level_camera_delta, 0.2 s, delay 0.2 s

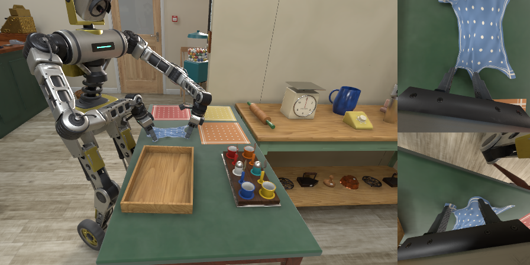R -215 527 958, 29 93 21, -59 0 81, 65. L -31 527 991, -34 94 3, 9 0 100, 42. Base. Camera 543, 2 46 89, 100 -4 0

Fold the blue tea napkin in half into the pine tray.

R498510498500503501514 L500510500500499500502 B500500500
